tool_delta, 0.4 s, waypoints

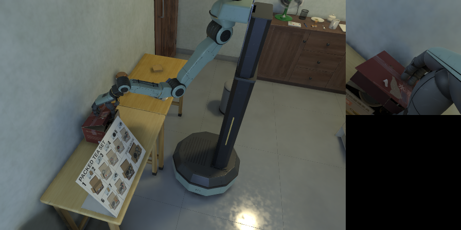R -372 987 1041, -4 100 1, -99 -4 12, 76, tips 19 8 149, 27 104 149, 5 103 150, -16 105 145. Base. Camera 1881, 3 68 73, 100 -4 0

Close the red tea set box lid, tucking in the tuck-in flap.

R500500502500500500498t500500500i500498500m500499500r500498500 B500500500
